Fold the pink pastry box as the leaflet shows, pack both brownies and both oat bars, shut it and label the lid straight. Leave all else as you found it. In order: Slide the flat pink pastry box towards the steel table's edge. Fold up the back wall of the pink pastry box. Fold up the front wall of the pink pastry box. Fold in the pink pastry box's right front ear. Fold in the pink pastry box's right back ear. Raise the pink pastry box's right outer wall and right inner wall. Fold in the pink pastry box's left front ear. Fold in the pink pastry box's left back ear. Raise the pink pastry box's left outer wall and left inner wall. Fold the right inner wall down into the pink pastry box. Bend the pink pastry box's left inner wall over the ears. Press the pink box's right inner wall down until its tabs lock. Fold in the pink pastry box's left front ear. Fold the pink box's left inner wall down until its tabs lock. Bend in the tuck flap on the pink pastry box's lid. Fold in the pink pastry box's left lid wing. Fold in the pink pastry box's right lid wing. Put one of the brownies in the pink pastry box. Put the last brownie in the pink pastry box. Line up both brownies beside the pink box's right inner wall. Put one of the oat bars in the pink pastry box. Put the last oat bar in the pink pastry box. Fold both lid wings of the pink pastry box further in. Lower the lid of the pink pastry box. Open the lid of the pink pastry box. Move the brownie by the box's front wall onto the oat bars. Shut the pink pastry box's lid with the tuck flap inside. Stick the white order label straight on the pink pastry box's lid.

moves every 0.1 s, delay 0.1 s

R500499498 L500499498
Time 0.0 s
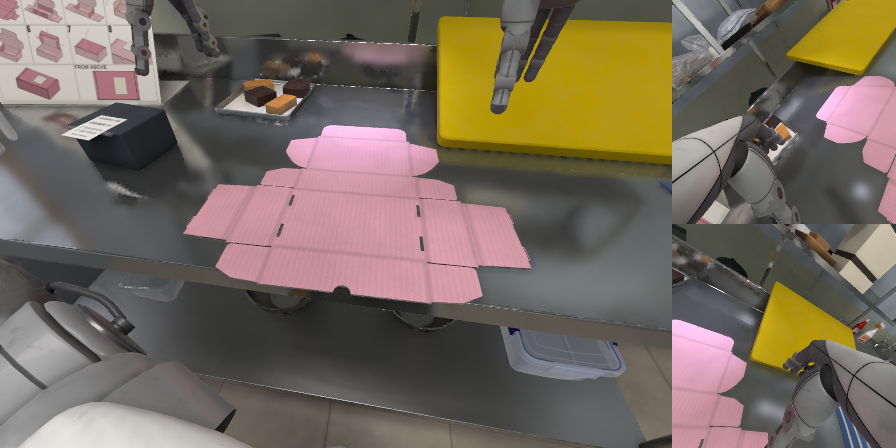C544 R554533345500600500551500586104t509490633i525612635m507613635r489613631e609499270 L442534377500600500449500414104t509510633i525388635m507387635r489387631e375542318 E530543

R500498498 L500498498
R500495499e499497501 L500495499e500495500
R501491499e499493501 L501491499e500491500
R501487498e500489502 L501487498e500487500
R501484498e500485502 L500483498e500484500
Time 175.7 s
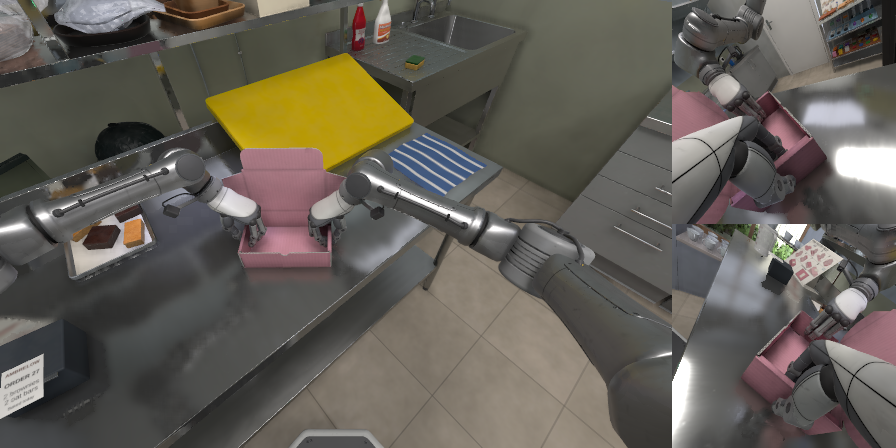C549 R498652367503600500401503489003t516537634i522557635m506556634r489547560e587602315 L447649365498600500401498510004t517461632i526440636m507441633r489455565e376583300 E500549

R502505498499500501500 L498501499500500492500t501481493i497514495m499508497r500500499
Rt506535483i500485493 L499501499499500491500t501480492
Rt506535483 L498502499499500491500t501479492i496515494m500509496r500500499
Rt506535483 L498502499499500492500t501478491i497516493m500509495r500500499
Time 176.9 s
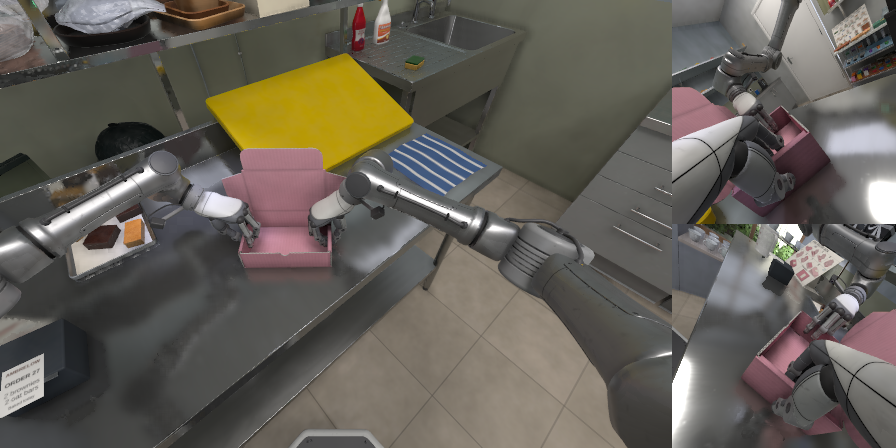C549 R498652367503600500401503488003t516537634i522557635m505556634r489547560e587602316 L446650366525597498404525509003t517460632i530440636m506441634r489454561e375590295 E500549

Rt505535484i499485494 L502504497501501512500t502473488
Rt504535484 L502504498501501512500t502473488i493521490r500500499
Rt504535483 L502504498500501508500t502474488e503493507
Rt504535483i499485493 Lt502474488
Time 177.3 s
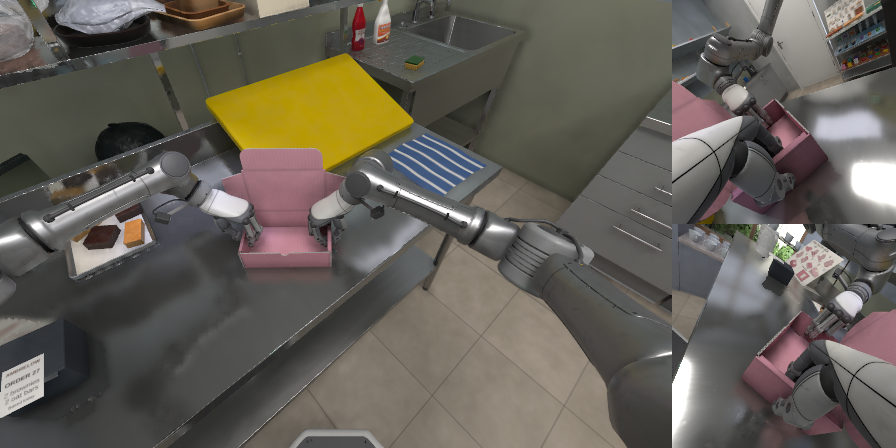C549 R498652367503600500401503488003t516537634i523558635m505556634r489547560e587602316 L446650366512599499401512510003t517460632i527440636m509442634r489454560e375587297 E500549

Rt504535483 Lt502473488i493520491m497512493
Rt504535483 Lt502472488
Rt503532486i499487495m501490495 Lt502475490i493518492m498511495
Rt502526490i499491497m501493497 L500507499500500501500t501482494i494515494m499507497
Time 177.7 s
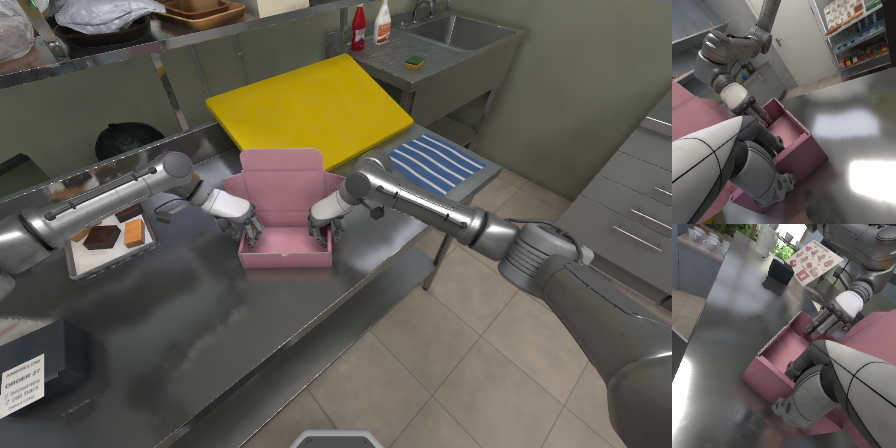C549 R498653367503600500401503488003t516537634i524557635m505556634r489547560e587602316 L446650366511599499401511510003t517460632i528441636m506442634r489454560e375586297 E500549

R502505498499500501500t501521493i499493498m500495498 L500510500500500502500t500487496i496513495m500505498
Rt500518494i499495498m499496498 L500512501500500503500t499491497i498511496m500504498
R502505499499499501500t500515495i500496498m500497498 L500515501t500492498i498509497m500503499
R502505499499499501500t500514496m500498499 L500517502499500503500t500494499i498508497
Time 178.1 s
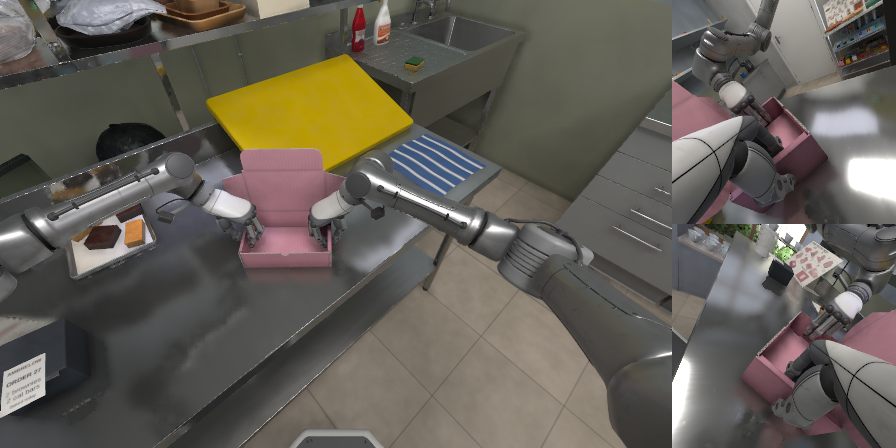C549 R497653368502600501401502488004t516537634i525558635m506557634r489547560e586602316 L446651367509600500401509509004t517461632i526440636m507441634r489454560e375586299 E500549

Rt500512496i500497499 L500519502t500495499m500502499
R501504499499500501500t500512497m500499500 Lt500495499i499507498m500501500
Rt500511497i500498500 L498515501499500501500t500495499i499506498r500500502
Rt500510497 Lt500495499
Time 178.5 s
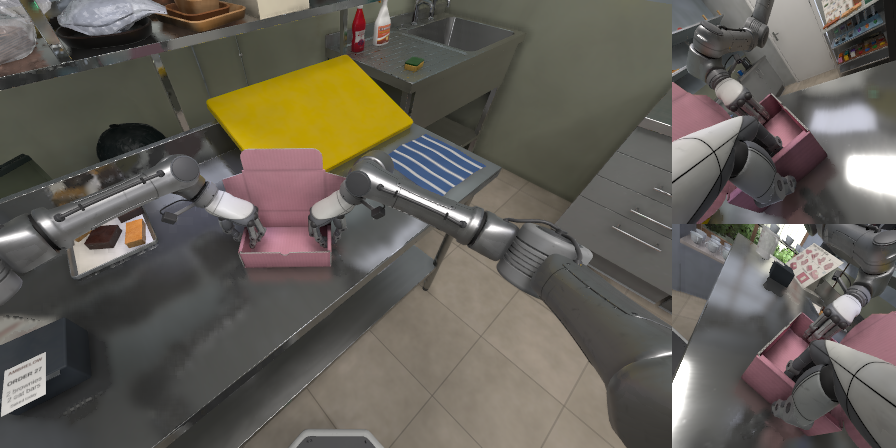C549 R497653368502600501401502487005t516536634i525559635m507557635r489547560e586602317 L446652367507600501401507510005t516463633i526441636m507442634r489453558e376587300 E500549

Rt500510497i500498499 Lt500495499
Rt500509498 L498515501t500496499i499505498
Rt500509498m500499500r500499501 L498518501t500496499m499500500r500500503
Rt500508498 L497523501497500502500t500496499
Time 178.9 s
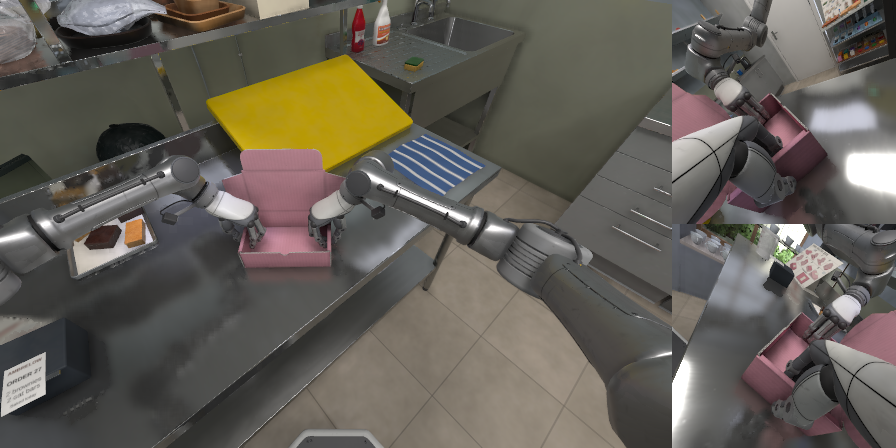C549 R497653368501600501401502487006t516536634i526559635m507557635r489547560e586602317 L446652367507600502401506510006t516464633i526441636m507442634r489454558e376587300 E500549

Rt500508498r500498502 L495532501t500496499r500501504
Rt500508498 L494539500496499501500t500496499i499504499m501499500r500501505
R499502502500500500500t500507498m500499499 L499502502499500500500t500495499
R499502504t500507498r500499502 L498501502498500499500r500500508
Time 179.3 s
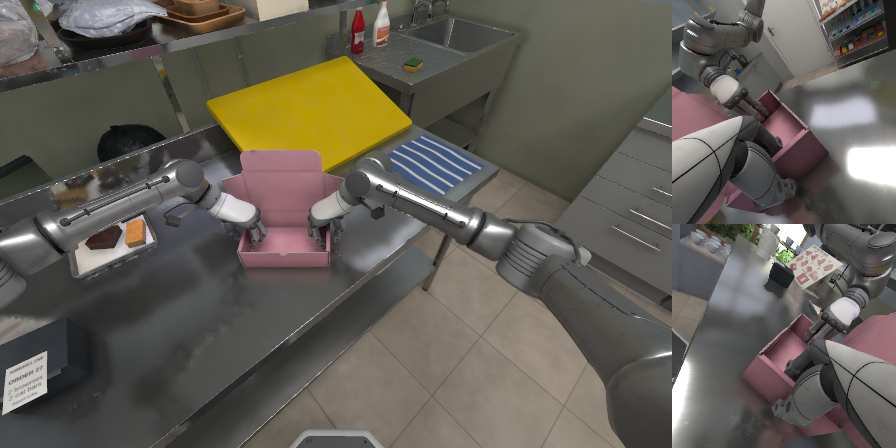C549 R496653368501600501401501487006t516537634i526560636m507558635r489546561e585602318 L446653369503600506401502511008t516466634i526443635m507441634r489455558e375587300 E500549

Lt500494499i499503499
Lm500501500
hold
Rt501507498 Lt500494499
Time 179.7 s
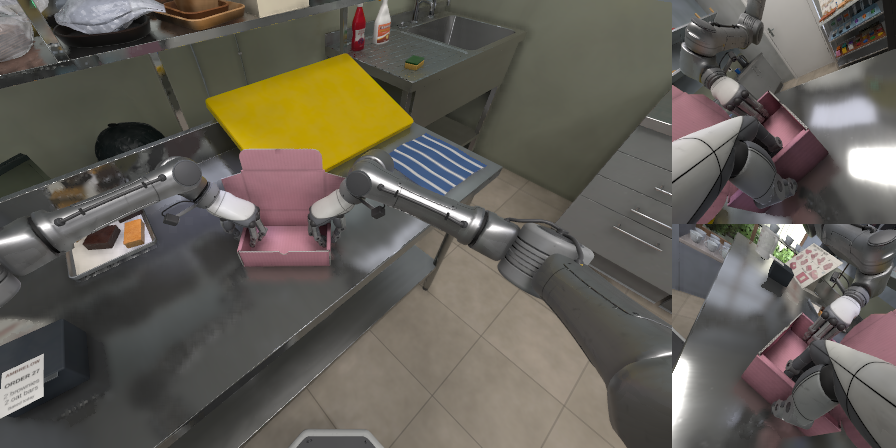C549 R497652368501600501401502487006t516536635i526559636m507558635r489546561e586602316 L447653368505600505401504511008t516466634i526443635m507441634r489454560e376587298 E500549

R501503498t500503499i500499500r500500501 L500504498t500497500i500501500r500500501
R501504498t500499500i500501500m500501500 L500506498t500500499i500499500m500499500
R501502498 L500504498t500500499m500498500
R501499498i500501500r500500501 L500499498t500501500i500499500m500498500
R501496499t500499500i500501500m500502500 L499495498i500498500m500498500
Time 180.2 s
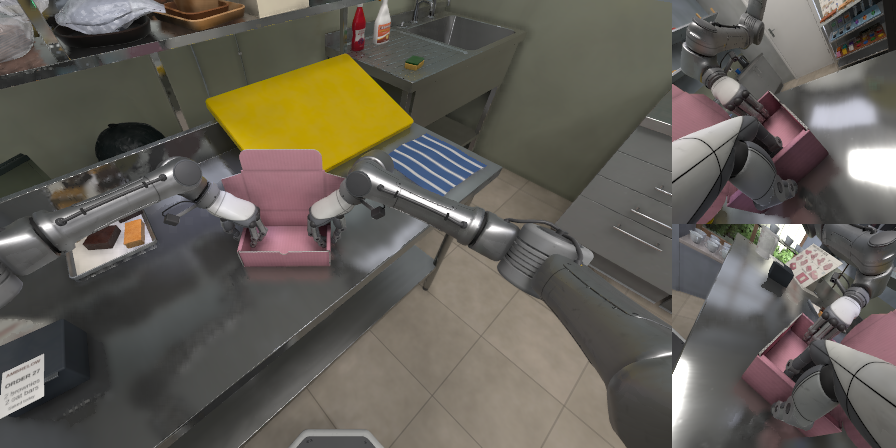C549 R497652367501600501401501487009t516534635i526561636m507559635r489547561e586602315 L447653367505600504401505511011t515468634i526442635m507440634r489453560e376587298 E500549

R501493499t500498500i500502500m500503500 L500491498t500502500i500497500m500497500
R501482498t499495500i500507500m500507500r500499501 L500481498500500500500t499505500i500493500m500493501r500501502
R501470496t499493500i500511500m500511501r500498505 L501469496t499507500i500487500m500489501r500502505
R499465495500501500500t499493500i500510500m500511501r501497507 L500463496500499499500t499509500i500485500m500487501r500502507e493481501
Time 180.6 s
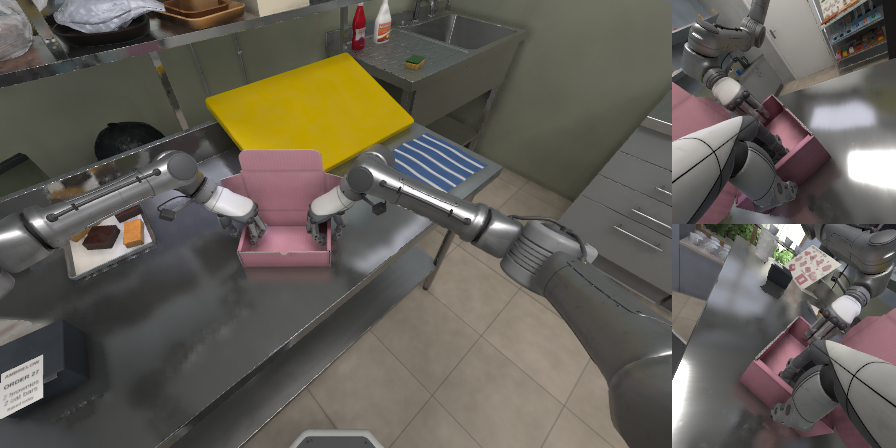C549 R497648366501600501401501487018t515531635i526566636m507564635r489546562e588601315 L447647367505600504401505511020t515472634i526436635m507435635r489454562e375585297 E500549

R497469494500503500500t500497500r501498507 L498464496500497498500t498510500i500486500m500487501r500501506
R490479495501508501500t500500499 L495468498500493494500t498511500i500488500m500488500r500501505
R483490494502514503500m500501500r500500502 L491473500499489490500t498511500i500489500m500489500
R477497493503518503500t500501500r500500501 L487475502499486488500i500492500m500492500
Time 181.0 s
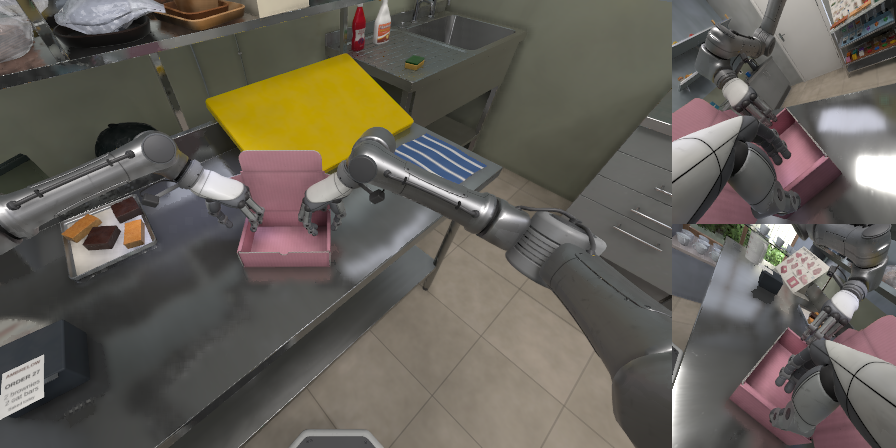C549 R494637365501600502400501495030t515527634i526573636m507573636r490543570e589597317 L445634366510599505401510504050t513484634i526418635m507418635r489457570e370578295 E500549

R476500493503519503500r500500501 L486476501500485487500t500503500i500495500r500500501
R479505493503517503500 L487475502500484486500
R484512494502514503500 L487475504499483486500t500498500
R491523496502509502500 L488475507499484486500
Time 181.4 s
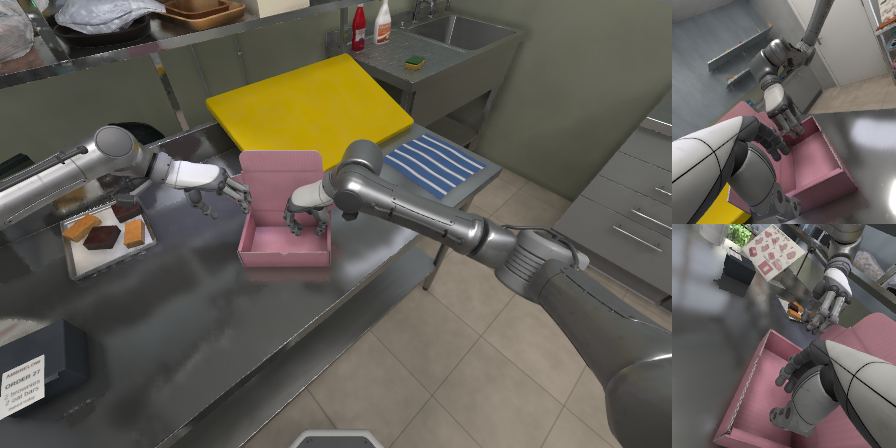C549 R484639363497600506403496522029t515528634i526573636m507573636r490544571e585606313 L440622368530595508407531479061t512489634i526411635m507412635r489457571e362576284 E500549

R497534498 L489477510498485487500e492497487
R500537499 L491479513497485487500
R501532499500500499500 L492480516497485488500
R501524499500500497500 L493480519496486489500
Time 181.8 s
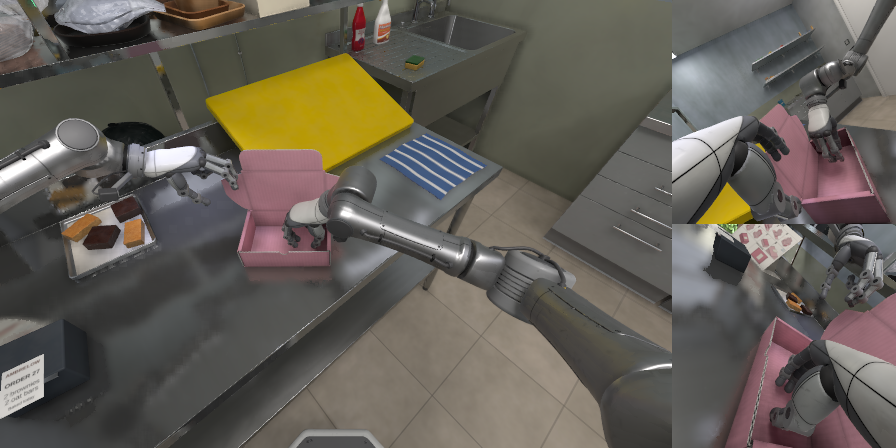C549 R483653363498600506403496525029t515528634i526573636m507573636r490544571e583613308 L436613374544589513421545459059t512487634i526411635m507412635r489457571e359574279 E500549

R500517499500500497500 L493480522496487489500
R501514499 L494480526495486488500
R501514499499500499500i499500500 L495481529495486488500
L497486522496489492500
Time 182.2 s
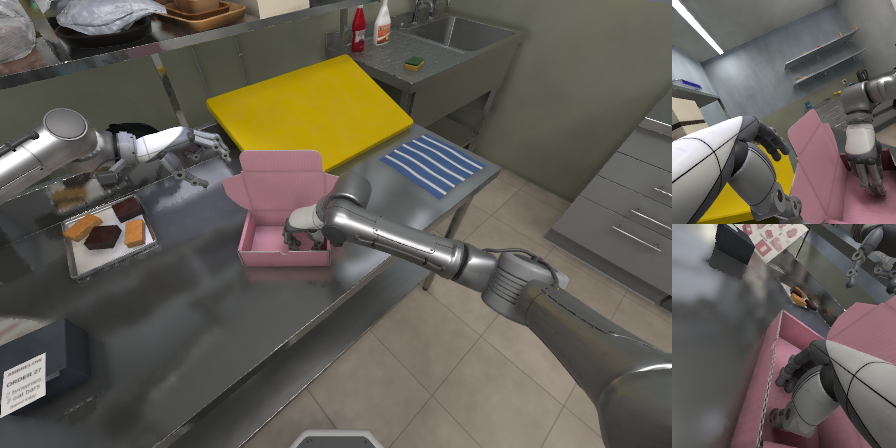C549 R483654364500600507403499526030t515527634i526573635m507573636r490544571e581613310 L434605383554583516436553444059t512487634i526411635m507412635r489457571e360575281 E500549

Ri499501500 L499494510
Rt500502500 L500498502500499499500
Rt500503500i500502501
Ri500502501
